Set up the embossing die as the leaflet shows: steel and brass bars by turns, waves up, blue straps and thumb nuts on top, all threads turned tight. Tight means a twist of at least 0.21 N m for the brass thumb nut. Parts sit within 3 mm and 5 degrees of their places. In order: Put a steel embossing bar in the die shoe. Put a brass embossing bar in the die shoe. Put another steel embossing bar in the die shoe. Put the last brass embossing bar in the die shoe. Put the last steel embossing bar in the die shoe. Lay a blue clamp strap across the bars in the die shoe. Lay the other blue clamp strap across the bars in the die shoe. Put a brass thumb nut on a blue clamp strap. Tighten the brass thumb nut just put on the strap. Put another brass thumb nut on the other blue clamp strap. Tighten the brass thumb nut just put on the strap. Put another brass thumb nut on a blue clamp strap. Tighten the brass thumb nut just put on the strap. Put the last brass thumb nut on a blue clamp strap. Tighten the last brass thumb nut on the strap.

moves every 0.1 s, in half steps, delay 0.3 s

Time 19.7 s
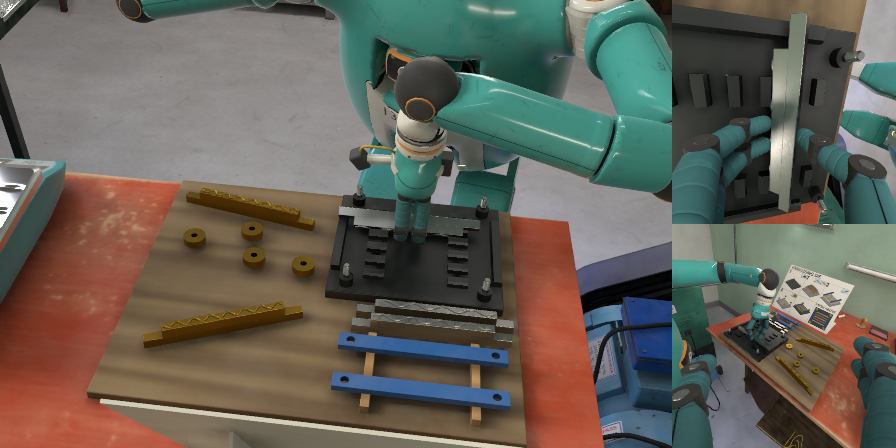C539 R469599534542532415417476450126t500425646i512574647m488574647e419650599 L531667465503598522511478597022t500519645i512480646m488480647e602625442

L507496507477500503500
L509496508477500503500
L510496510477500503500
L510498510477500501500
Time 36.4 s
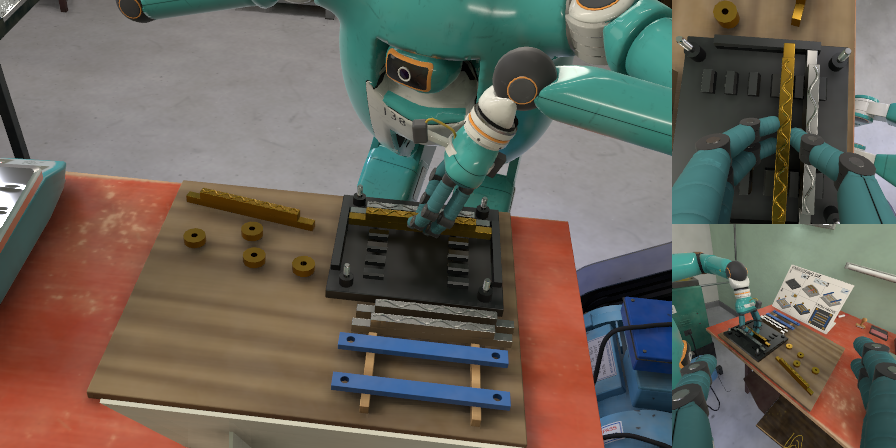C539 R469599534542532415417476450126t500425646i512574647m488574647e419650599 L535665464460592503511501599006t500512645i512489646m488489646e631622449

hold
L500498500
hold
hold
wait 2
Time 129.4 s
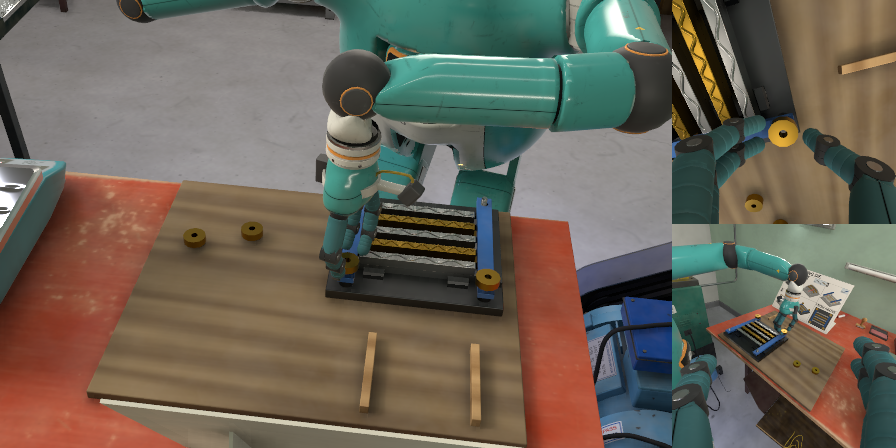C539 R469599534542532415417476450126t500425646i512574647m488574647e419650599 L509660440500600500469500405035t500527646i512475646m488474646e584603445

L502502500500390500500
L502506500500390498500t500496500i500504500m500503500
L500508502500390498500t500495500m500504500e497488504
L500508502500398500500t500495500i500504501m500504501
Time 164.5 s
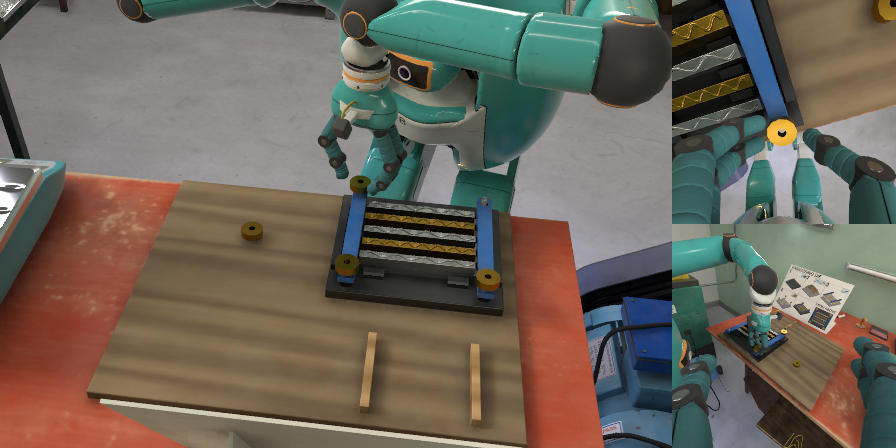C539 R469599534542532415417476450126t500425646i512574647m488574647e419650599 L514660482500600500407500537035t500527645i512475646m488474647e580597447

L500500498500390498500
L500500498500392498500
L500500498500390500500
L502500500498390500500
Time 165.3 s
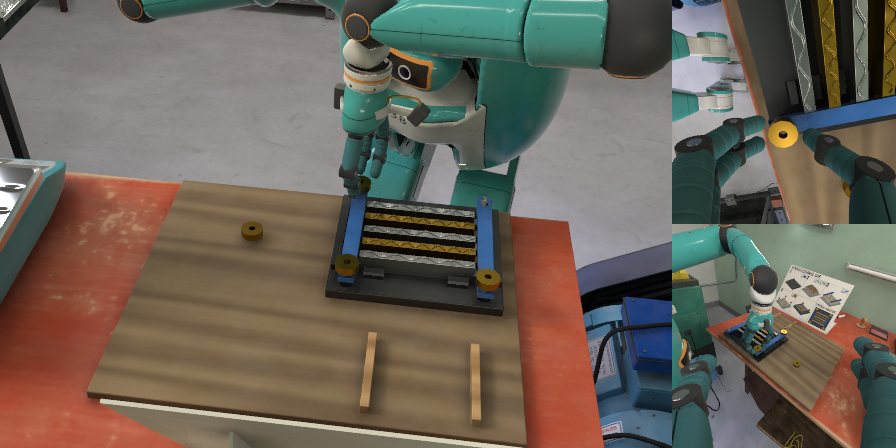C539 R469599534542532415417476450126t500425646i512574647m488574647e419650599 L514661481500600500471500404035t500527645i512475646m488474647e581589449

L502508500500390500500
L502506500500420498500t500495500i500504500m500506500e496482509
L500502500500464498500t500495500i500504500m500505500
Li500504500m500501499
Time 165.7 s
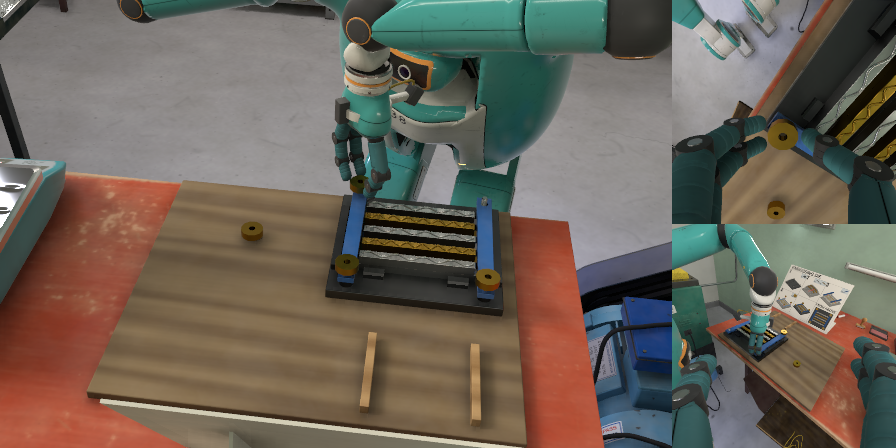C539 R469599534542532415417476450126t500425646i512574647m488574647e419650599 L514662481500600500551500414031t500524645i512476646m488477647e580585451

L500500500t500499500i500500501m500502499
Lt500495498i500502499m500506498
L500500500500532502500t500492496i500505498m500509497
L500500500500580502500t500490496i500506498m500510497
L498500500500608500500t500490496i500506498m500510497
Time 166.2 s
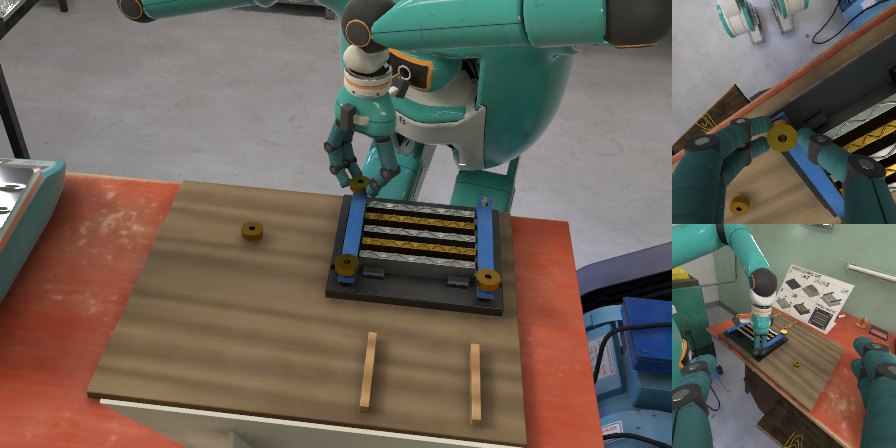C539 R469599534542532415417476450126t500425646i512574647m488574647e419650599 L514662481500600500572500431023t500520646i512481646m488479647e580583452

L498500500500616500500t500493498i500502499m500508498
L498498502500618502500t500492498i500503500e499518494
L498498502500618502500t500491497i500503499m500509497
L498500502500618500500t500489496i500504499m500510497
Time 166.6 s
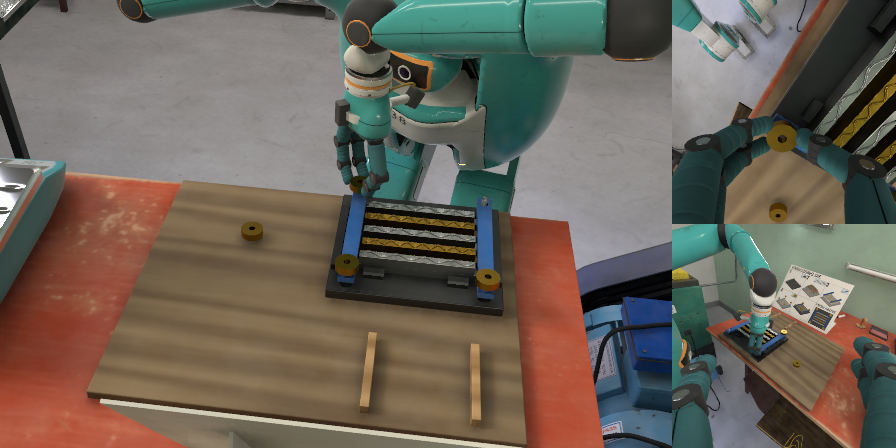C539 R469599534542532415417476450126t500425646i512574647m488574647e419650599 L514662481500600500530500405021t500519645i512483645m488481647e580586450

L498500502500616500500
L497500504502618502500e499516496
L499500504502618502500
L499500504500618500500
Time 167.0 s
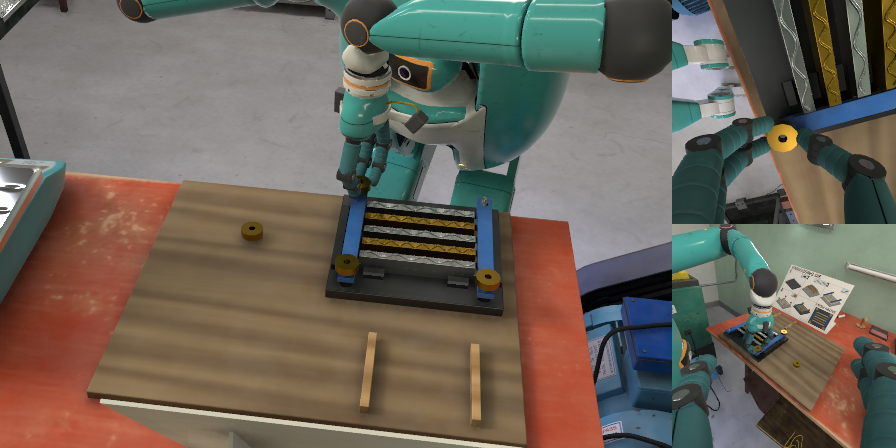C539 R469599534542532415417476450126t500425646i512574647m488574647e419650599 L514662481500600500445500417021t500519645i512483646m488481647e580591449

L499500504500618500500
L501500504500618502500e501514496
L501500504500616502500
L501500504500618500500
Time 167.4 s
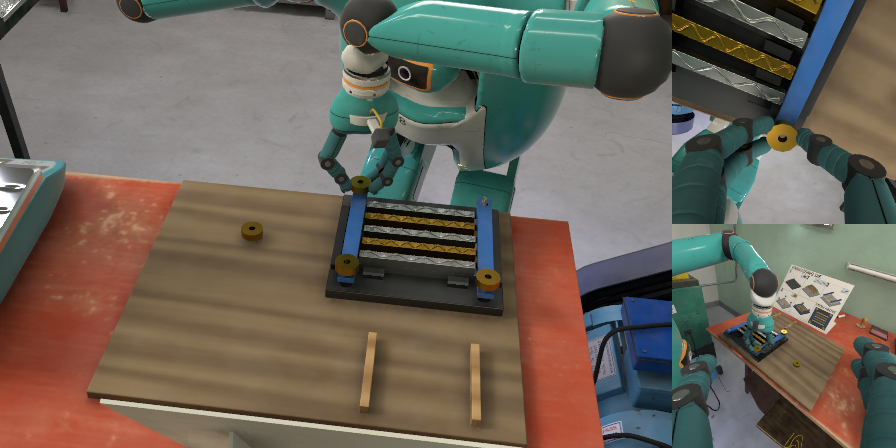C539 R469599534542532415417476450126t500425646i512574647m488574647e419650599 L514662481500600500400500490020t500519645i512483646m488481647e580595447

L502500502502618500500
L504500503502618500500e503514496
L504500503500618500500
L504500501500618500500
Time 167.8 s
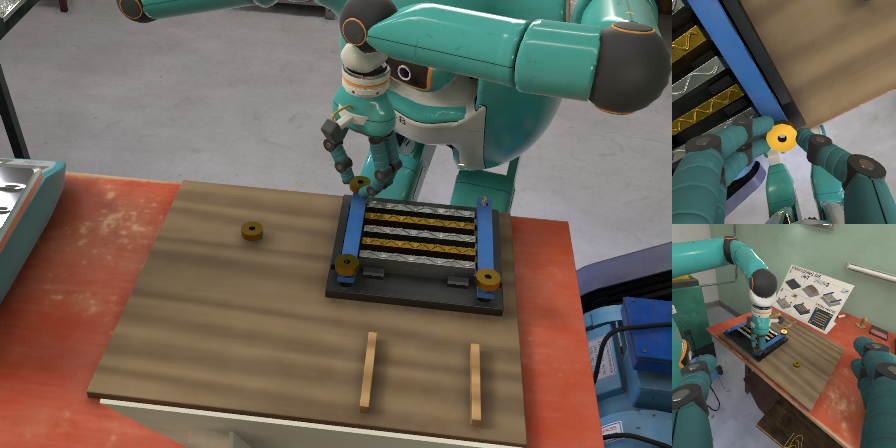C539 R469599534542532415417476450126t500425646i512574647m488574647e419650599 L514662481500600499430500571020t500519645i512482646m488481647e580599447

L504500501500618502500
L502500500500618502500e502508498
L502500498500618500500
L502500498500618500500
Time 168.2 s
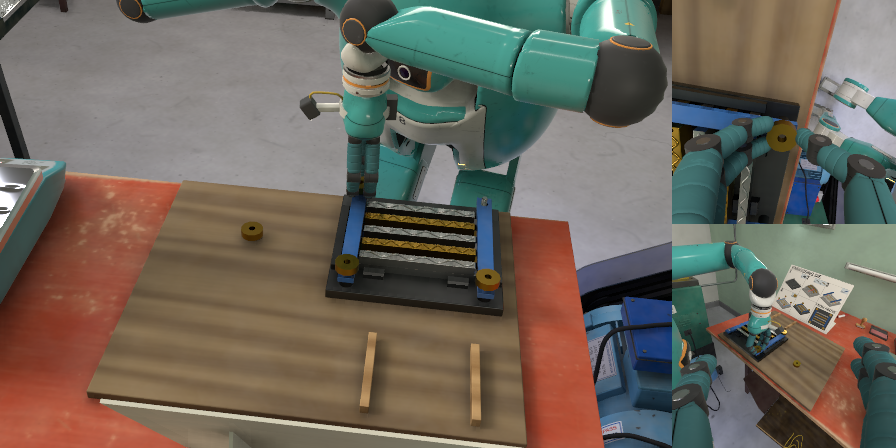C539 R469599534542532415417476450126t500425646i512574647m488574647e419650599 L514663482500600500510500599020t500519645i512482646m488481647e580603446

L502500498500618500500
L500500498500618500500
L500500498500618500500t500491497e498508500
L500498498500588500500t500496499i500502500m500505499
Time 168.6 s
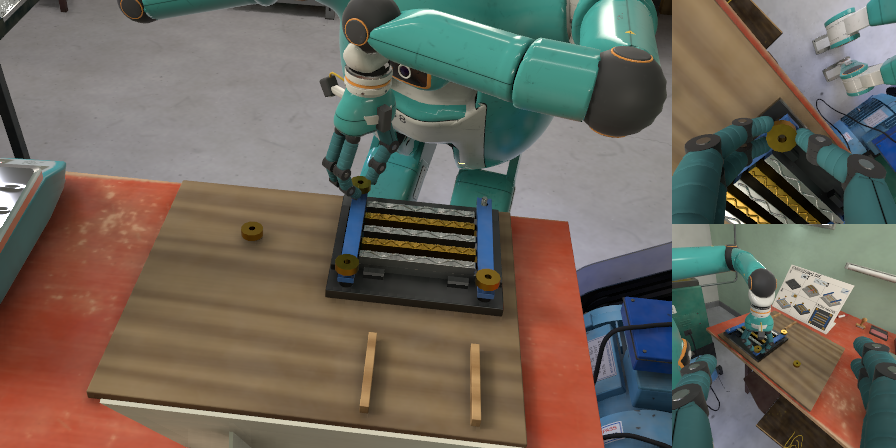C539 R469599534542532415417476450126t500425646i512574647m488574647e419650599 L514663482500600500584501554020t500519645i512482646m488481647e580606445

L500496498500540500500t500501500i500499500m500499500
L500492500500480500500t500502500i500498500m500498500
L500488500500428500500t500503500i500497500m500497500
L500490502500398498500t500503500i500496500m500497500
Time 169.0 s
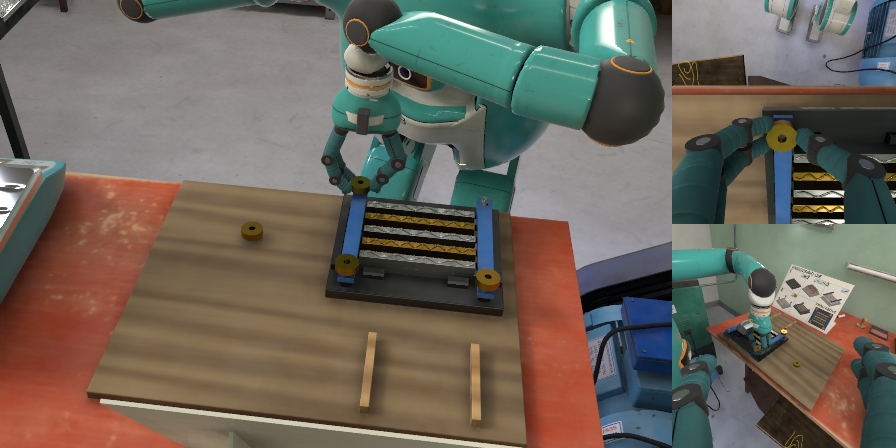C539 R469599534542532415417476450126t500425646i512574647m488574647e419650599 L514663481500600500597500478021t500519645i512482646m488481647e580608445

L500496502500390498500t500505500i500494500m500495500e500484502
L500500502500392500500i500496500
L500500500500392500500t500503500i500497500m500498499e502484502
L500502500500390500500
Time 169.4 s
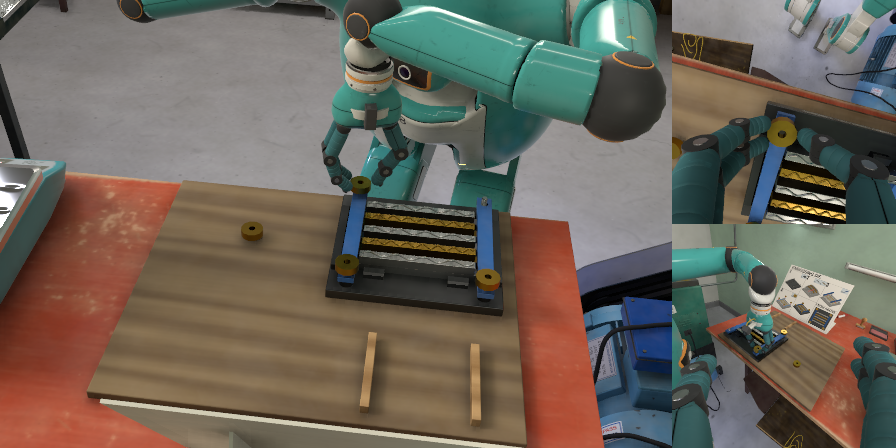C539 R469599534542532415417476450126t500425646i512574647m488574647e419650599 L514661481500600500598500520027t500522645i512479646m488478647e580606445

L498500500500390500500
L498500502500390498500e498482502
L498500500500390498500
L498500500500390500500
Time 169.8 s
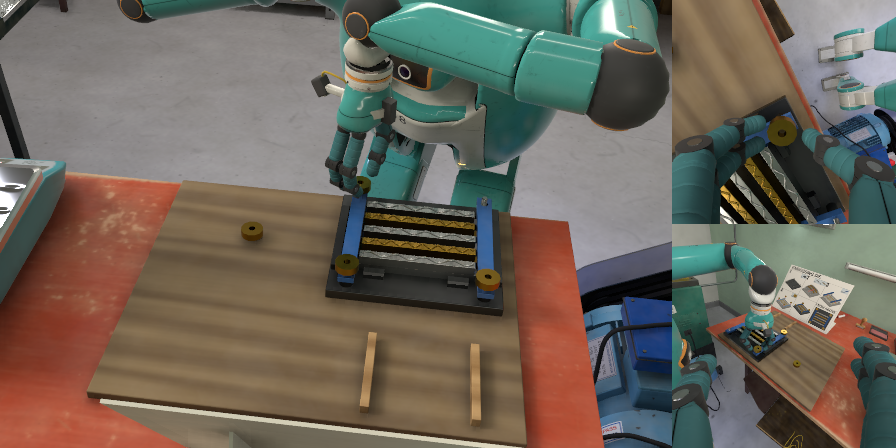C539 R469599534542532415417476450126t500425646i512574647m488574647e419650599 L514661481500600500552500585035t500526645i512475646m488474647e580603446

L500500500500390500500
L500500500500390500500e499480506
L498500500500390498500
L498500500500392498500
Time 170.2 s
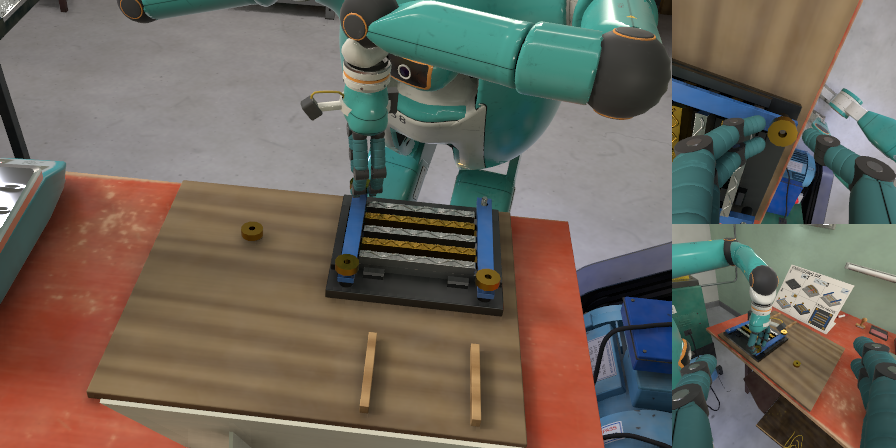C539 R469599534542532415417476450126t500425646i512574647m488574647e419650599 L514661481500600500472500596035t500526645i512475646m488474646e580600446

L500500500500390500500
L500500498498390500500e503478505
L500500498500390498500
L498500498500390498500
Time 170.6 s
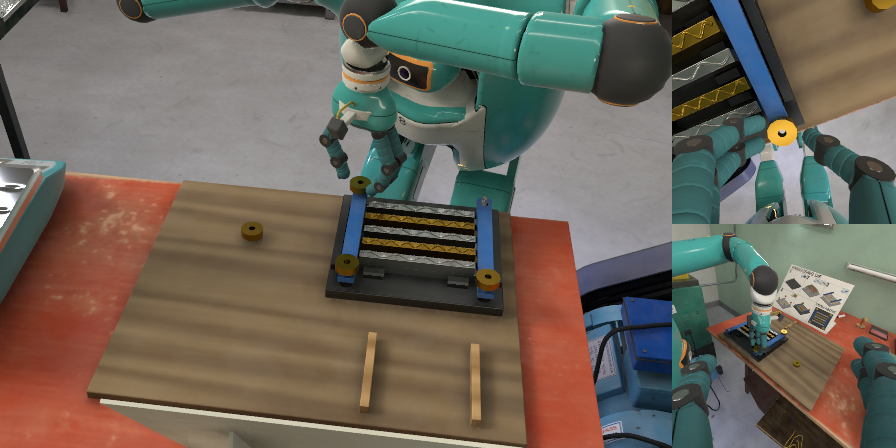C539 R469599534542532415417476450126t500425646i512574647m488574647e419650599 L514661481500600500411500545035t500526645i512475646m488474646e580596447

L500500498500390498500
L500498500498390500500e500474508
L502500500498392500500
L502500500500392500500
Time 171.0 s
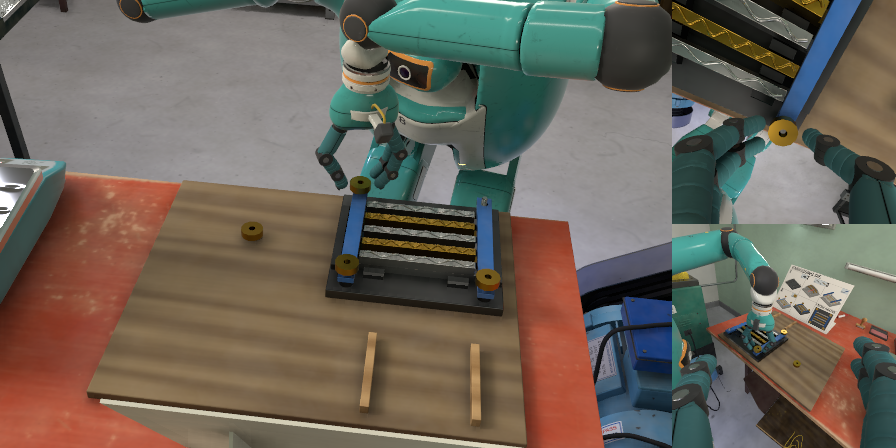C539 R469599534542532415417476450126t500425646i512574647m488574647e419650599 L514661481500600500407500464035t500526645i512475646m488474646e580592448

L502500498500390498500e500478508
L502502498500390498500
L500506500500390500500t500499500
L502508502500390500500t500495500i500504500m500504500
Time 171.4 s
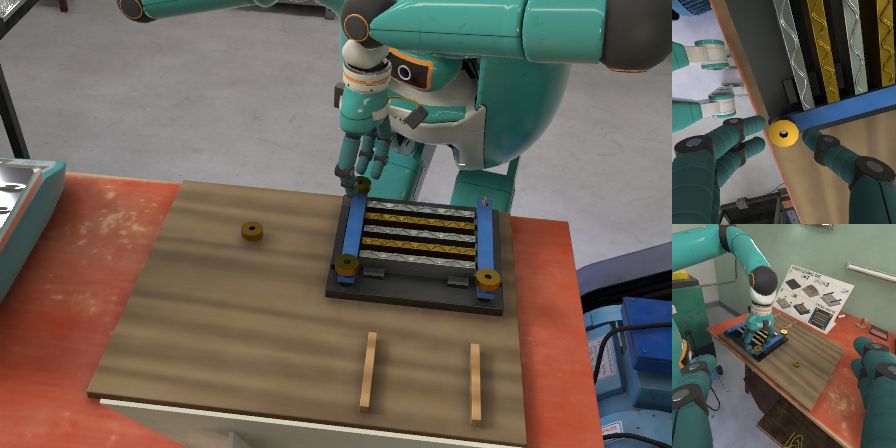C539 R469599534542532415417476450126t500425646i512574647m488574647e419650599 L514661481500600500463500407035t500526645i512475646m488474646e580588450

L502508500500392498500e496476511
L500506500500420500500t500495500i500504500m500504500
L500502500500464500500t500495500i500504500m500504500
Lt500497500i500504500m500504500
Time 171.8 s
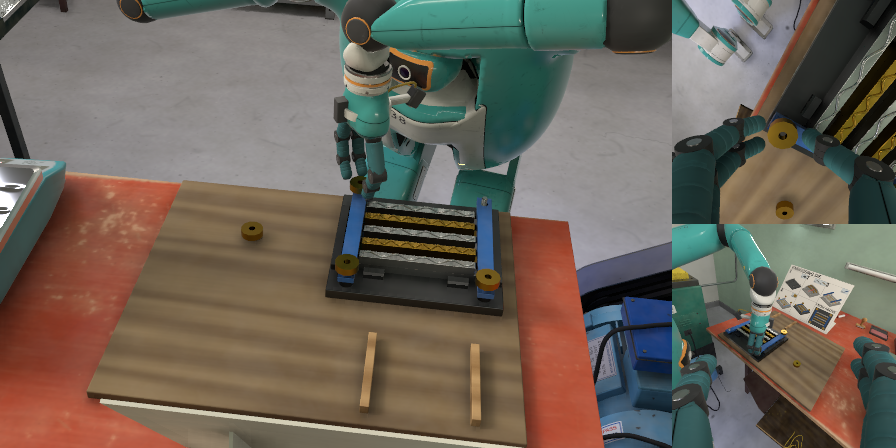C539 R469599534542532415417476450126t500425646i512574647m488574647e419650599 L514662481500600500544500410033t500525645i512475646m488475646e580583452

Lt500499500i500501500m500501500
Lt500497499i500501500m500502500
L500500500500530500500t500489496i500507498m500507498
L498500500500574502500t500480491i500514495m500514495
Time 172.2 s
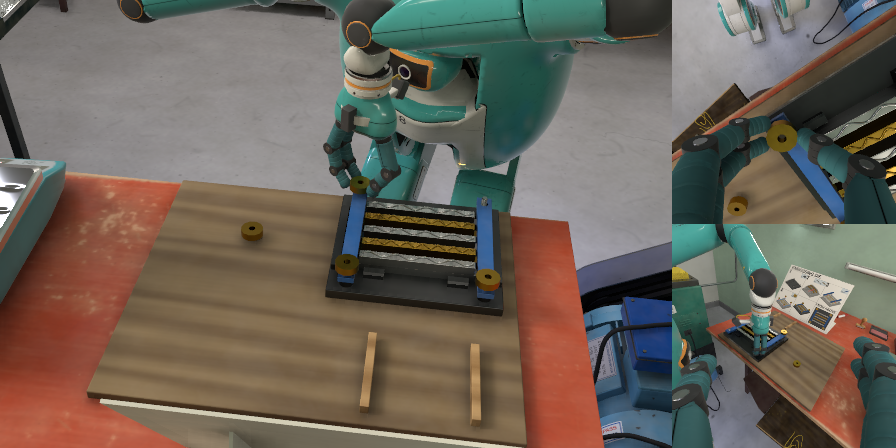C539 R469599534542532415417476450126t500425646i512574647m488574647e419650599 L514663481500600500573500432023t500520646i512480646m488480647e580581453

L498500500500604502500t500479490i500515494m500515494
L498498502500612500500t500477489i500515494m500517493
L498498502500612500500t500477489i500516494m500518493e497520493
L497498504500612502500
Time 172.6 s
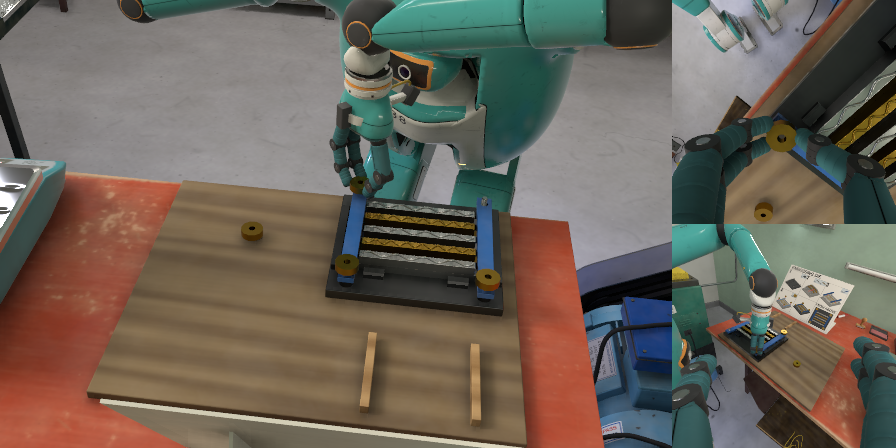C539 R469599534542532415417476450126t500425646i512574647m488574647e419650599 L514663481500600500544500410019t500518645i512482646m488481646e580583452

L497498504500614502500
L499498504502614500500m500517493
L499498504500612500500e499518494
L499498504500614502500
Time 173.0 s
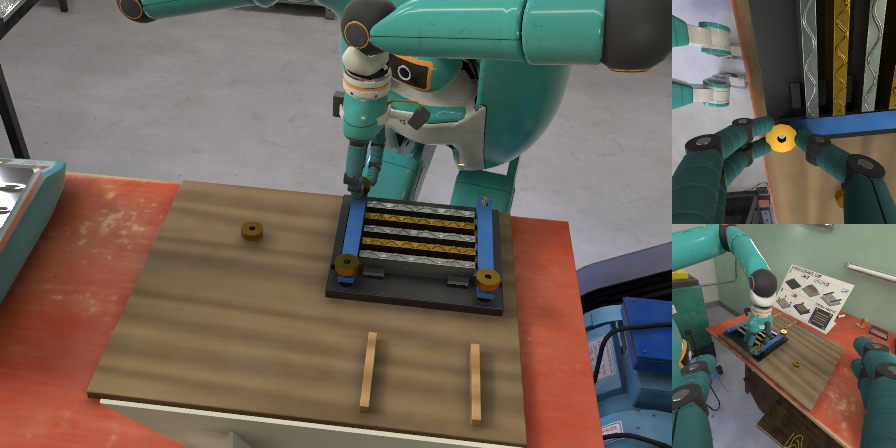C539 R469599534542532415417476450126t500425646i512574647m488574647e419650599 L514663481500600500462500408018t500518645i512483645m488482646e580588450

L501498504500612500500e499514496
L501498504500614500500
L501498504500612500500
L501498504502612500500e503514495
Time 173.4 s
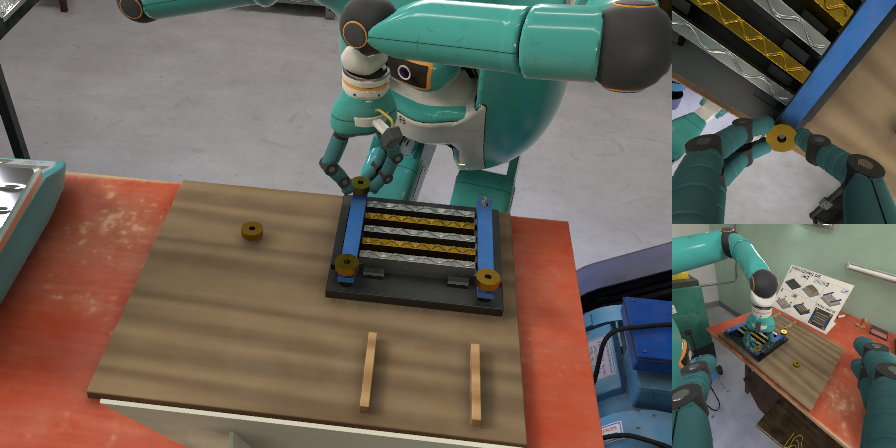C539 R469599534542532415417476450126t500425646i512574647m488574647e419650599 L514663481500600500405500468018t500518645i512483645m488482646e580593448

L502498502502612500500
L504498503500614502500
L504498503500614502500
L504498501500614500500e500510498
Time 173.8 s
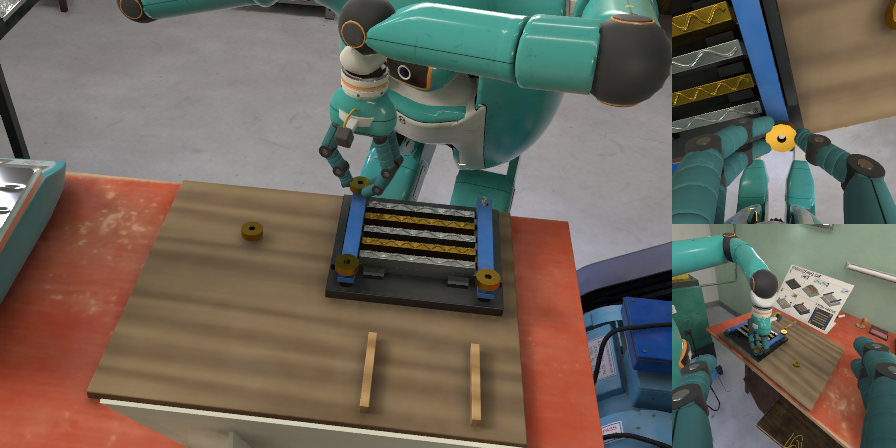C539 R469599534542532415417476450126t500425646i512574647m488574647e419650599 L513663481500600500413500550018t500518645i512483645m488482646e580597447

L504498501500612500500
L502498500500612502500
L502498498500612502500e505510497
L502498498500612500500
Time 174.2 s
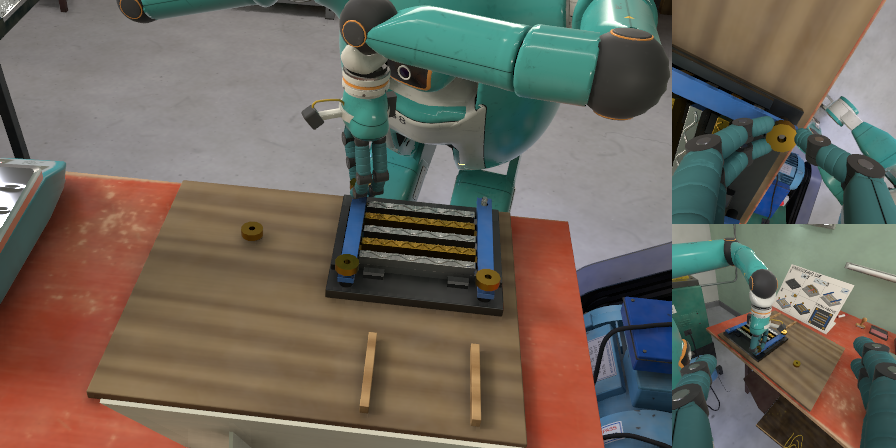C539 R469599534542532415417476450126t500425646i512574647m488574647e419650599 L514663482500600500481500598018t500518645i512483645m488482646e580600446

L502498498500600500500
L500498498500578500500
L500498498500564500500
L500498500500560500500
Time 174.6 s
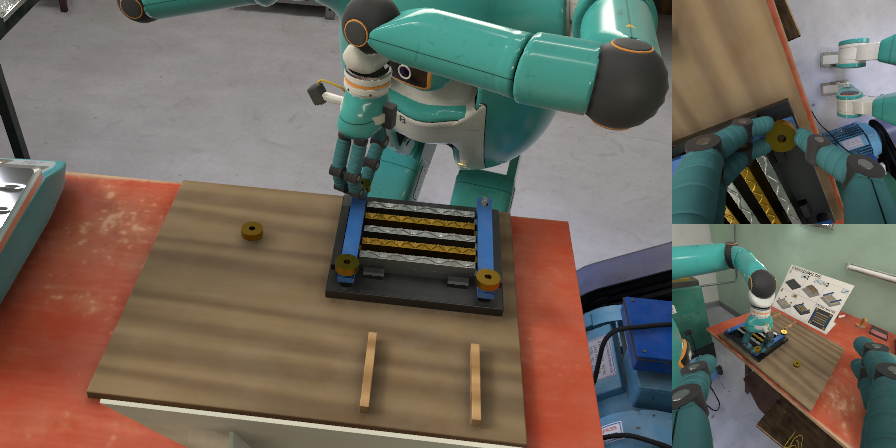C539 R469599534542532415417476450126t500425646i512574647m488574647e419650599 L514663482500600500559500581018t500518645i512483645m488482646e580603446

L498498500500546500500
hold
L498498502
L498498502500504500500
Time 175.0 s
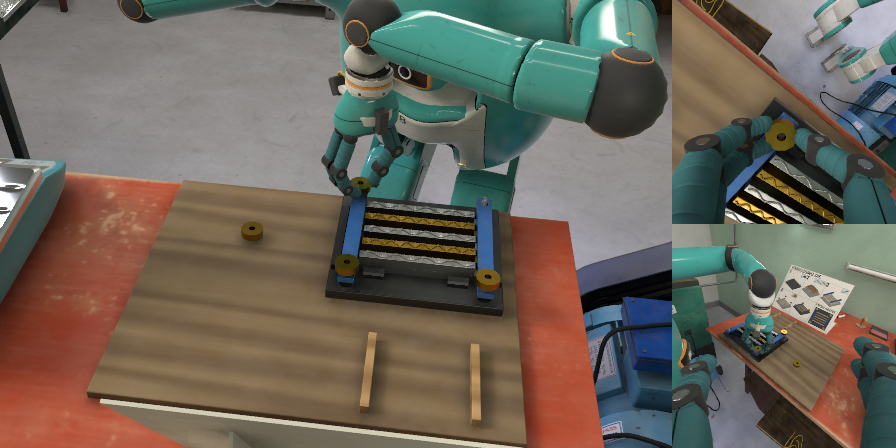C539 R469599534542532415417476450126t500425646i512574647m488574647e419650599 L515663481500600500589500545019t500518645i512481646m488483646e580605445

hold
hold
hold
Lt500483493i500513495m500511496
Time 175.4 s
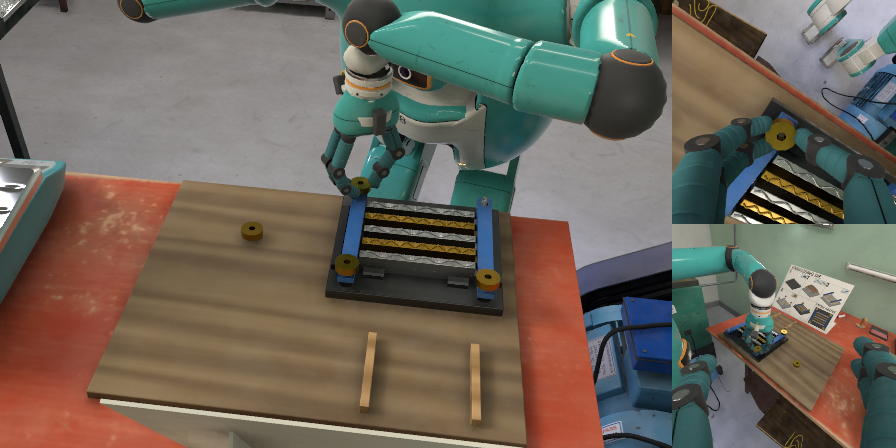C539 R469599534542532415417476450126t500425646i512574647m488574647e419650599 L515663481500600500591500540019t500518645i512481646m488483646e580606445

Lt500495498i500504499m500503499
Lt500501500i500499500m500499500
Lt500502500i500498500m500498500
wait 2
L500498500
L500486500
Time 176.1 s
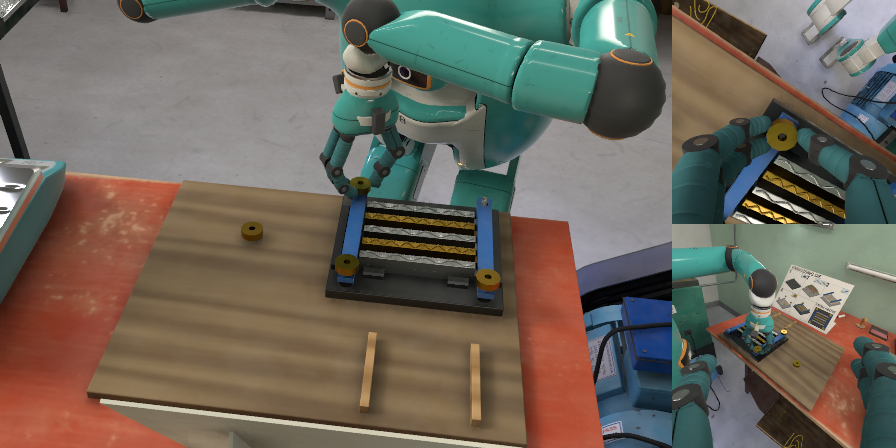C539 R469599534542532415417476450126t500425646i512574647m488574647e419650599 L514663481500600500592500540024t500521645i512480646m488480646e580606445

L498474500500498500500t500504499i500496500m500496499
L493470496500492500500t500507500i500494500m500493500e502476502
L483476492500482500500m500494501
L464486485500466500500
L446496477500450500500
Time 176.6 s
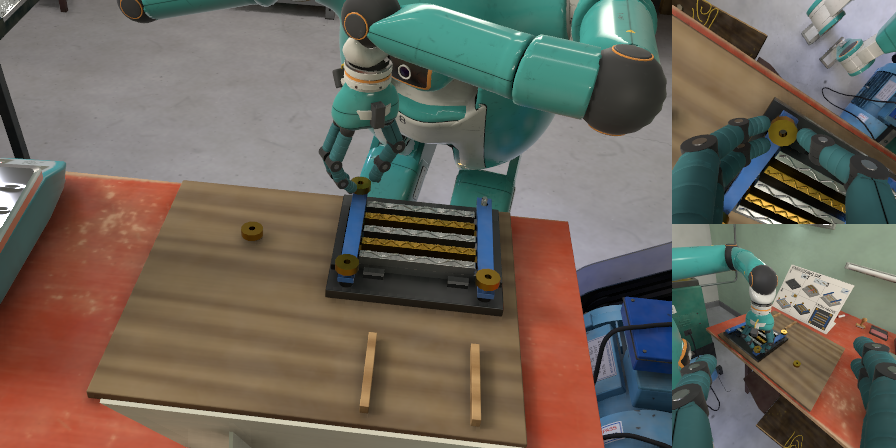C539 R469599534542532415417476450126t500425646i512574647m488574647e419650599 L514660481500600500592500540025t500521645i512478646m488479646e580604446

L427500469500434500500
L415502464500422500500
L410508461500416500500
L412512461500418500500
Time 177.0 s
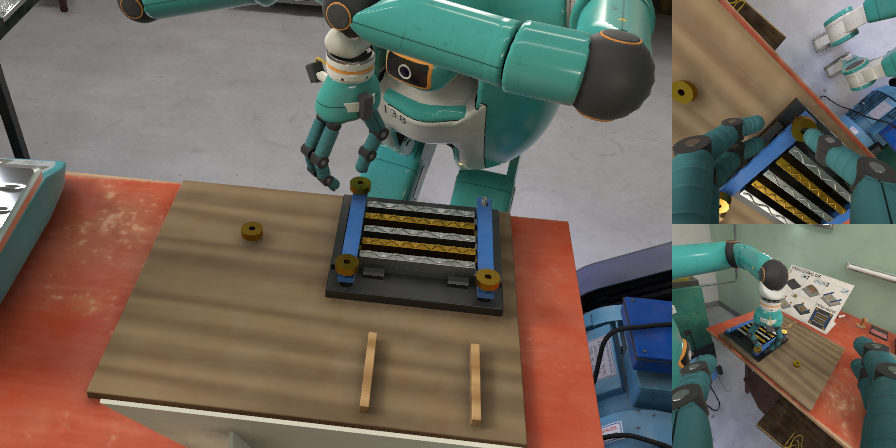C539 R469599534542532415417476450126t500425646i512574647m488574647e419650599 L507656478500600500579500561037t500528645i512473646m488473647e575601447

L423518468498428500500
L438522473498442502500
L457520481498460502500
L476514489500476502500
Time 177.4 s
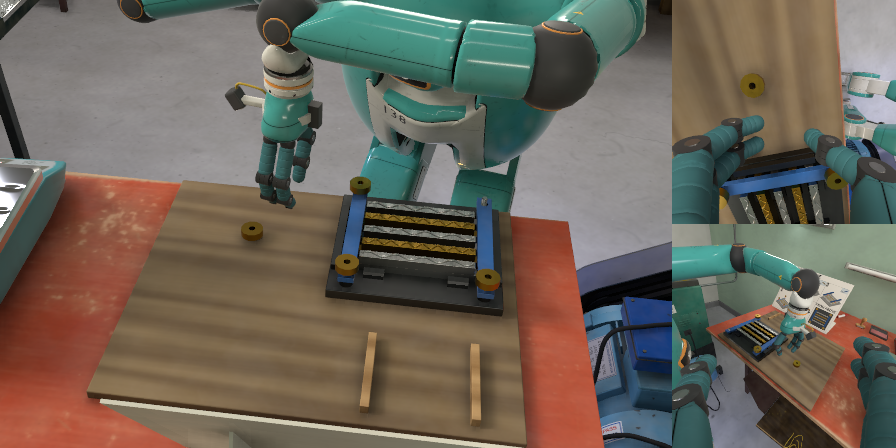C539 R469599534542532415417476450126t500425646i512574647m488574647e419650599 L488658470501600501530499595038t500528645i512473646m488473647e561602453

L489508496500490502500
hold
L500500500
hold
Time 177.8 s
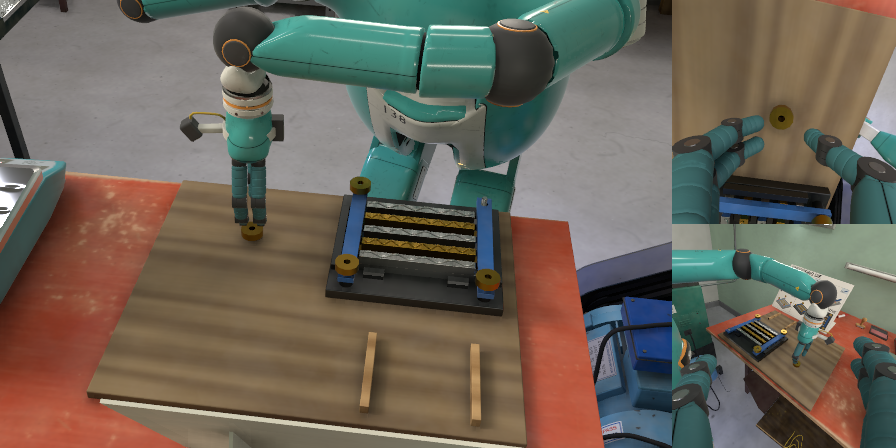C539 R469599534542532415417476450126t500425646i512574647m488574647e419650599 L478661465500600500498500600038t500528645i512473646m488473647e552604458

L500502500
L502516500
L502530502
L502534500
L502532500
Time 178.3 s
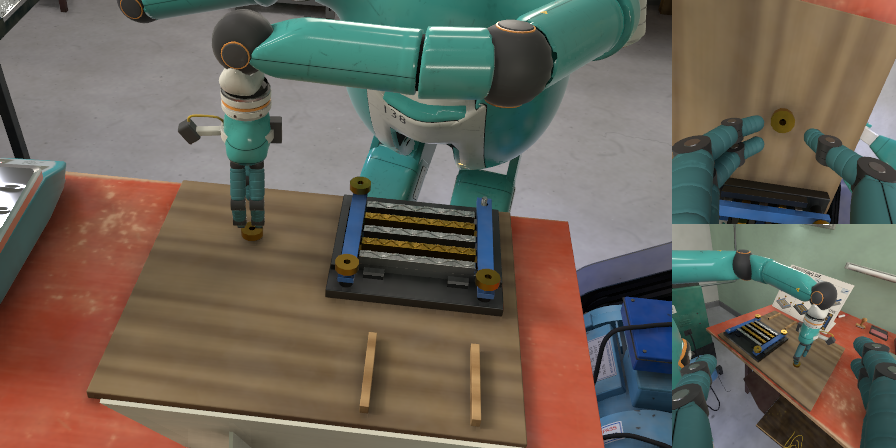C539 R469599534542532415417476450126t500425646i512574647m488574647e419650599 L478662465500600500497500600038t500528645i512473646m488473647e552604458

L500526500e498508500
L500520502e500502500
L500510500
hold
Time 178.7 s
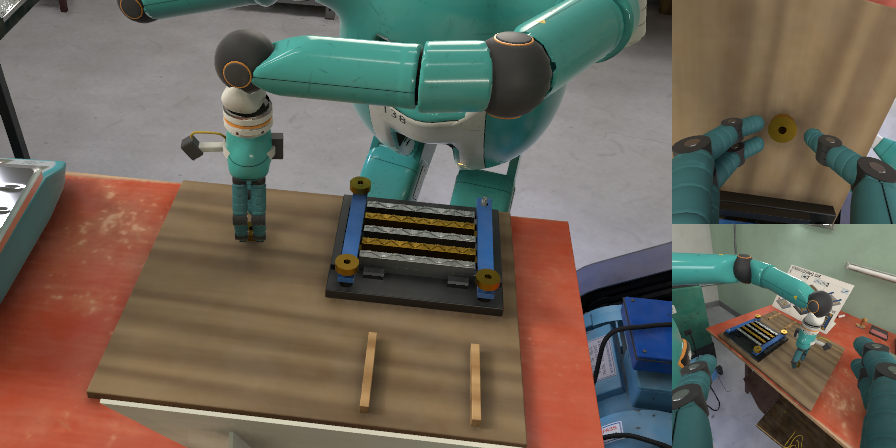C539 R469599534542532415417476450126t500425646i512574647m488574647e419650599 L478669465500600500497500600038t500528645i512473646m488473647e552608457

Lm500499500
hold
Lt500496500i500504500m500505500
Lt500490500i500510500
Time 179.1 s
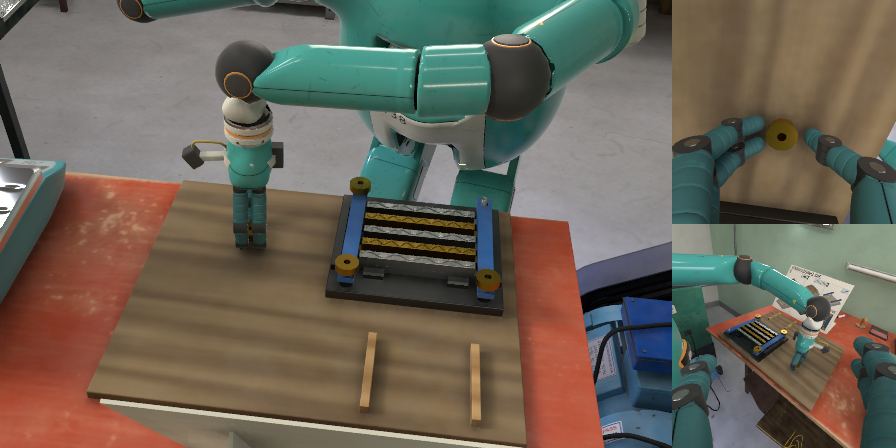C539 R469599534542532415417476450126t500425646i512574647m488574647e419650599 L478671465500600500497500600037t500528645i512473646m488474646e552608457

Lt500494500
Lt500496500i500504500m500505500
Lt500501500i500499500m500505500
Lt500499500i500501500m500501500
Lt500495499i500505499m500502499
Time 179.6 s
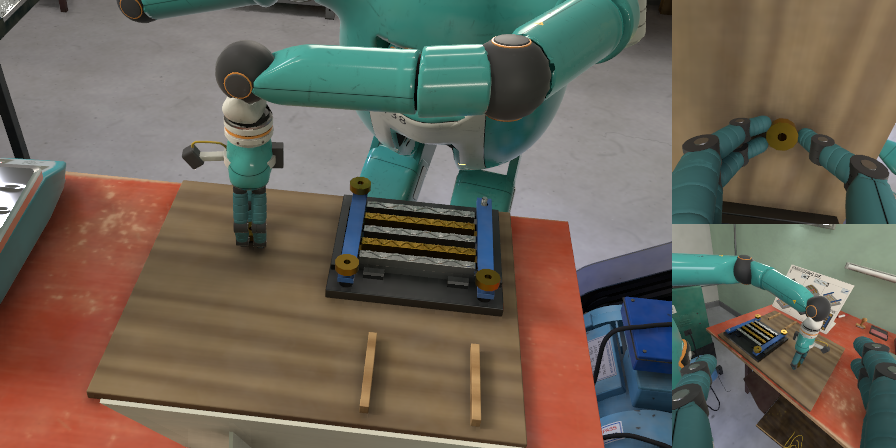C539 R469599534542532415417476450126t500425646i512574647m488574647e419650599 L478671465500600500497500600025t500521645i512480646m488478647e552608457

Lt500491497i500508498m500505498
L500496500t500490496i500509497m500507497
L500482500t500491497m500506498
L500462500t500491497i500510497m500507498
L502444500t500494498i500507498m500504499
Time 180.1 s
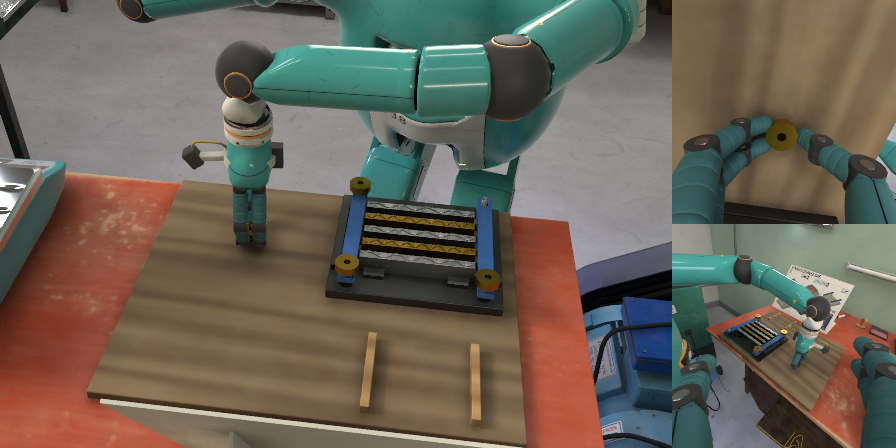C539 R469599534542532415417476450126t500425646i512574647m488574647e419650599 L478671465500600500497500600022t500520645i512480646m488480646e552608457

L508434500500494500500
L522444502500482500500
L542460505500468500500
L570480508500448498500
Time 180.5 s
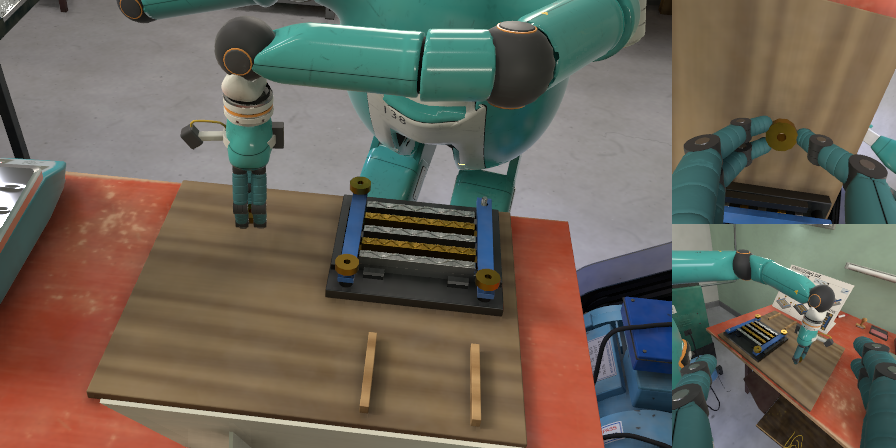C539 R469599534542532415417476450126t500425646i512574647m488574647e419650599 L478662466500600500497500600022t500519645i512481646m488481646e553605458

L592492511500430498500
L607500514500418498500
L615500516500412498500t500492498i500508498m500505499
L617500516500410498500t500491497i500509497e604474479
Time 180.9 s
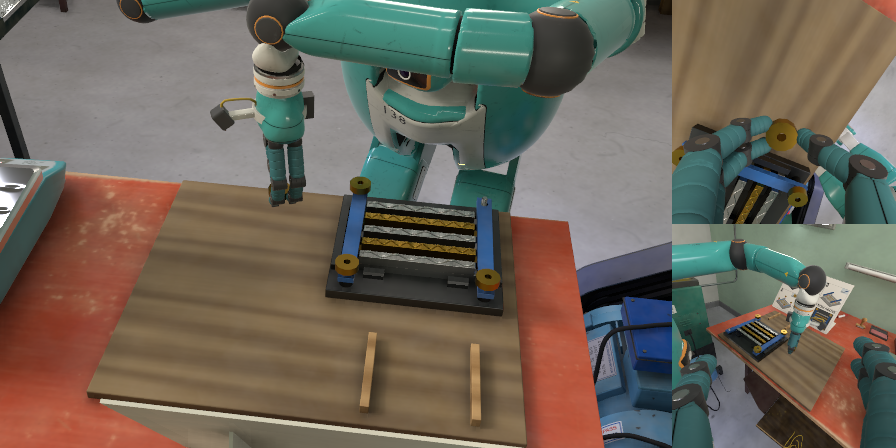C539 R469599534542532415417476450126t500425646i512574647m488574647e419650599 L490655467500600500466500594022t500520645i512481646m488481646e561598454

L617500516502410498500m500506498e604470489
L618500514502410498500i500510497
L620502514500408498500
L617508516501408496500t500490497
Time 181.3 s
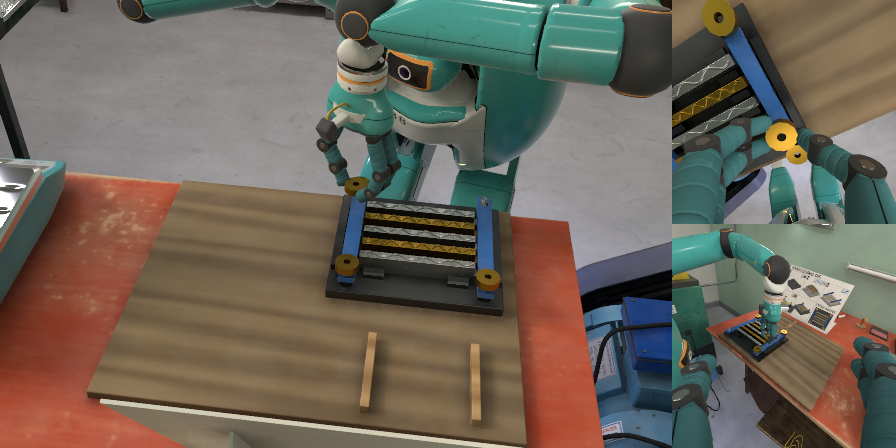C539 R469599534542532415417476450126t500425646i512574647m488574647e419650599 L515655470499600499416500554021t500519645i512481646m488481646e583594447

L613510515502412498500
L598510512502424498500e600492522
L580510510500440498500e579492524
L554508507500458498500
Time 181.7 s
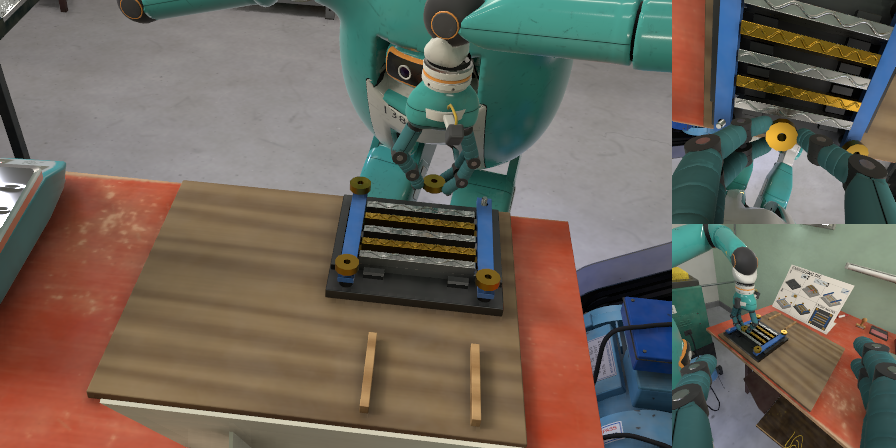C539 R469599534542532415417476450126t500425646i512574647m488574647e419650599 L541656474500600499401500488021t500519645i512481646m488481646e607589447

L530506504500476498500t500492497i500508497m500504499
L512504500500488498500t500494498i500507498m500503499
hold
L500500500
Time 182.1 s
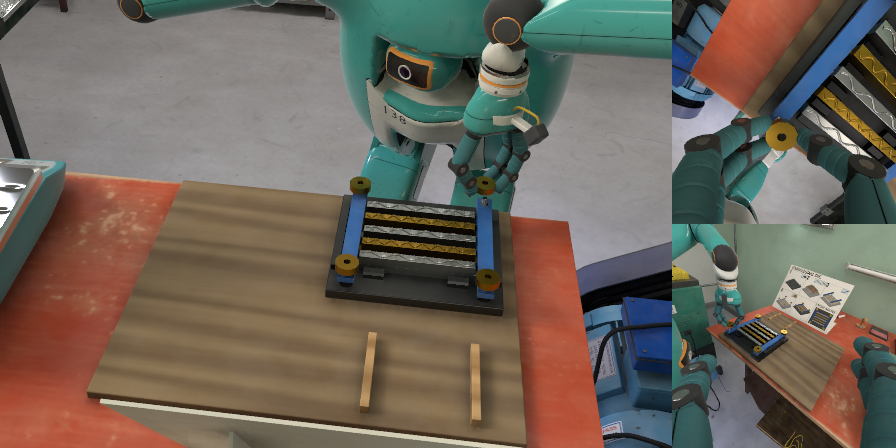C539 R469599534542532415417476450126t500425646i512574647m488574647e419650599 L556658475499600500414499450021t500519645i512481646m488481646e626588452

hold
hold
L496502499
L494506499500498500500
L496510501
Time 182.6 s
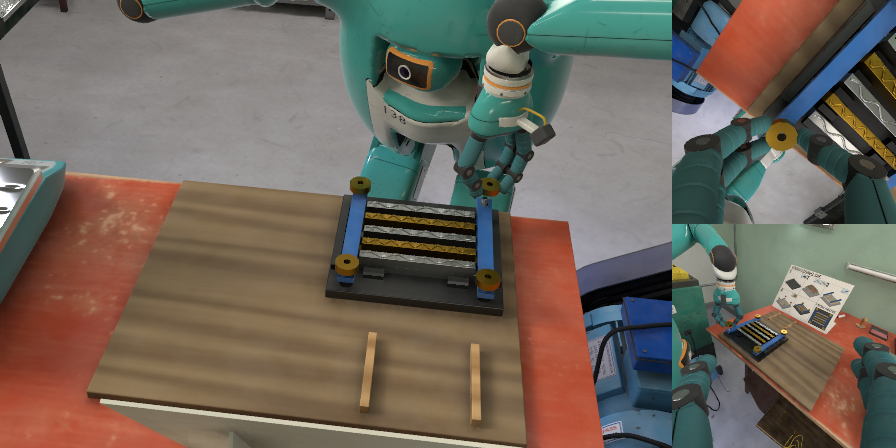C539 R469599534542532415417476450126t500425646i512574647m488574647e419650599 L557658476500600500415500447022t500520645i512481646m488481646e627589453

L500512502
L502512500
L500510500
L500510500
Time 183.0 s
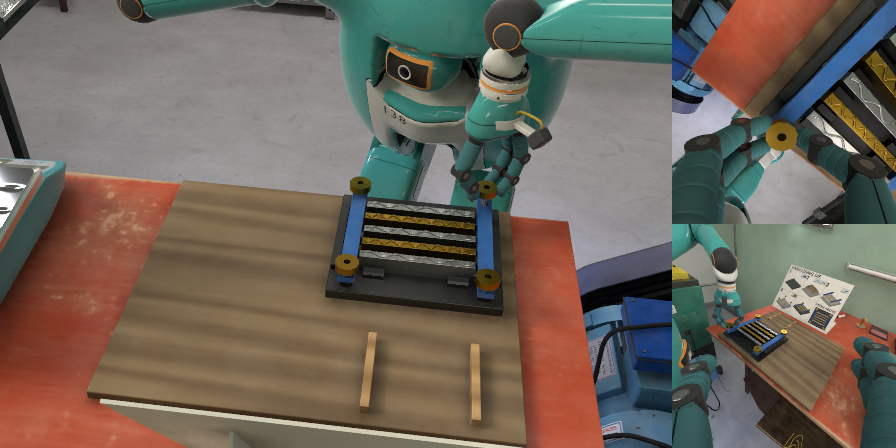C539 R469599534542532415417476450126t500425646i512574647m488574647e419650599 L556660476500600500416500446022t500520645i512481646m488481646e626589452

L500510500
L500506500
hold
L500500500t500492497i500509497m500505499
